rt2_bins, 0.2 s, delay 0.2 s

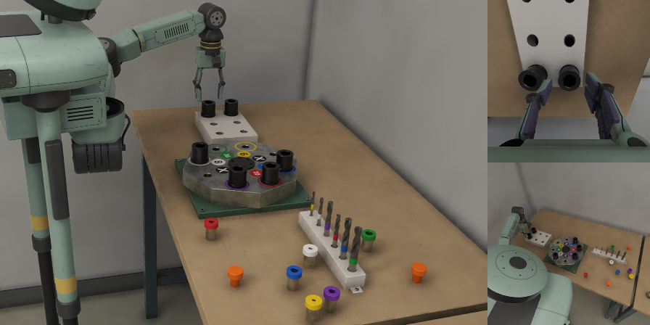R 684 370 115, 0 0 -100, -98 19 0, 58. Base. Camera -100 -1281 787, 44 78 -44, 88 -46 5

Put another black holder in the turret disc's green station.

0 128 129 113 128 128 128 132 128 128 128
